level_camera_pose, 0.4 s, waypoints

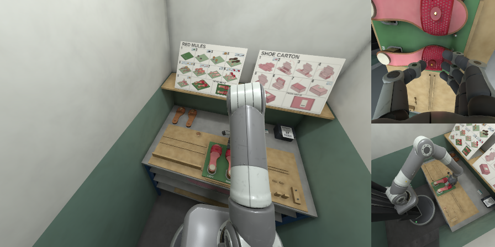R 324 823 514, -4 99 -16, 28 17 95, 36, tips 0 -29 175, 30 30 178, 0 30 178, -30 29 178. Base. Camera 1711, 0 73 68, 100 0 0
R581706379496599484528517595036t500500500i500500500m500500500r500500500 B500500500

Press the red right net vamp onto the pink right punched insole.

R581706378496599484528516595049t500489501i500503500m500503500r500503500
